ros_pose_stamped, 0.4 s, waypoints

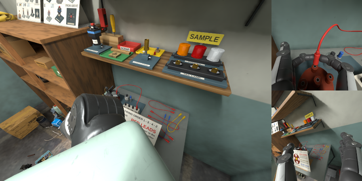R 407 -221 576, 51 86 -7, 80 -50 -34, 126, tips 0 -75 145, 23 74 147, 0 74 147, -23 74 147. L 273 783 132, 93 30 -21, 32 -95 7, 8, tips 0 14 127, 23 -84 143, 0 -12 129, -23 -89 140. Base. Head 61 43. Camera 91 73 811, 35 64 -68, 88 -48 0
right_pose: {position: {x: 0.4070, y: -0.2211, z: 0.5759}, orientation: {x: -0.689, y: -0.248, z: -0.524, w: 0.435}}
right_gripper: {position: 0.1261}
right_thumb: {thumb_x: 0.0000, thumb_y: -0.0753, thumb_z: 0.1451}
right_index: {index_x: 0.0230, index_y: 0.0736, index_z: 0.1467}
right_middle: {middle_x: 0.0000, middle_y: 0.0736, middle_z: 0.1467}
right_ring: {ring_x: -0.0230, ring_y: 0.0736, ring_z: 0.1467}
left_pose: {position: {x: 0.2726, y: 0.7826, z: 0.1319}, orientation: {x: -0.764, y: -0.148, z: -0.624, w: 0.074}}
left_gripper: {position: 0.0079}
left_thumb: {thumb_x: 0.0000, thumb_y: 0.0135, thumb_z: 0.1271}
left_index: {index_x: 0.0230, index_y: -0.0838, index_z: 0.1432}
left_middle: {middle_x: 0.0000, middle_y: -0.0121, middle_z: 0.1293}
left_ring: {ring_x: -0.0230, ring_y: -0.0888, ring_z: 0.1402}
base: {forward: 0.0000, left: 0.0000, turn_left: 0.000}
head: {pan: 1.067, tilt: 0.752}

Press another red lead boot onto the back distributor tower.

right_pose: {position: {x: 0.4071, y: -0.2210, z: 0.5759}, orientation: {x: -0.688, y: -0.247, z: -0.525, w: 0.436}}
left_pose: {position: {x: 0.2726, y: 0.7830, z: 0.1279}, orientation: {x: -0.764, y: -0.148, z: -0.624, w: 0.074}}
left_gripper: {position: 0.0000}
left_thumb: {thumb_x: 0.0000, thumb_y: -0.0006, thumb_z: 0.1184}
left_index: {index_x: 0.0230, index_y: -0.0883, index_z: 0.1402}
left_middle: {middle_x: 0.0000, middle_y: 0.0119, middle_z: 0.1123}
left_ring: {ring_x: -0.0230, ring_y: -0.0887, ring_z: 0.1404}
head: {pan: 1.065, tilt: 0.751}
